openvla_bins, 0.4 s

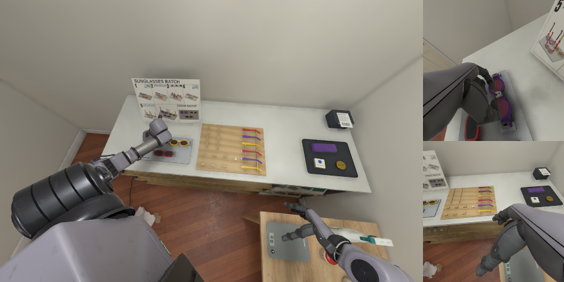R 268 282 511, -57 38 73, 44 -61 66, 96, tips 15 -12 123, 26 105 124, 5 106 125, -16 106 122, -40 102 103. L -372 -18 945, 5 31 95, 99 -12 -2, 11, tips 15 -28 108, 23 -65 110, 5 -43 74, -11 -40 66, -27 -38 59. Base. Head 46 65. Camera 1727, 0 -42 -91

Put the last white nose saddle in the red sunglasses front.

128 128 128 128 128 128 255 128 128 128 128 128 128 128 128 128 128 128 128 128 128 128 208 124 120 124 160 218 32 128 128 128 128 128 128 128 128 128 128 128 128 128 128 128 128 128 128 128 128
